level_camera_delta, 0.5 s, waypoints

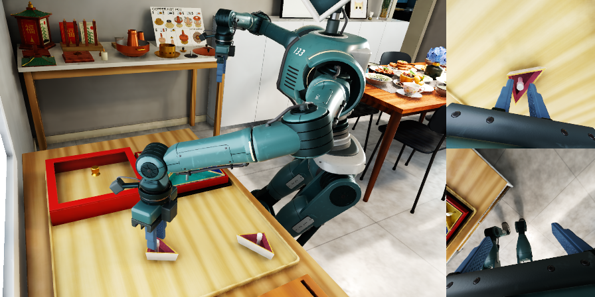R 24 382 1280, 0 100 0, 11 0 99, 110. L -107 563 563, 0 100 0, 38 0 93, 27. Base. Camera 617, 4 49 87, 100 -8 0

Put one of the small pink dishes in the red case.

R500500500 L500507500500500500473 B500500500
